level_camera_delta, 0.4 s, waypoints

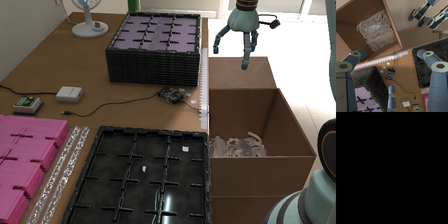R 225 429 801, 0 100 0, -81 0 -59, 124, tips 0 -70 147, 61 35 147, -61 35 147. Camera 1428, 0 64 77, 100 0 0

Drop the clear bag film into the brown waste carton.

R422519461500513501472t500510500i484491500m516491500
